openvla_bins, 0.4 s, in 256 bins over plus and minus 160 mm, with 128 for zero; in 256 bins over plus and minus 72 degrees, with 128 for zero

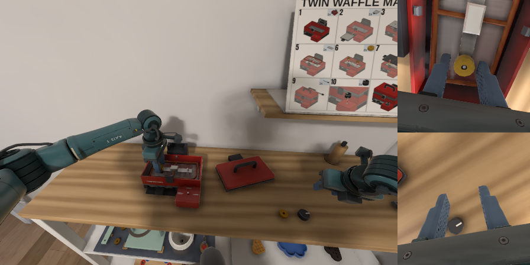R 404 180 474, 14 47 87, 94 21 -27, 40. L -154 133 597, 2 81 59, -14 58 -80, 35. Base. Head 4 36. Camera 523, 0 -81 -58

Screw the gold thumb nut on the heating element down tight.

128 128 128 128 128 128 93 127 128 128 126 59 79 82 128 128 128 128 128
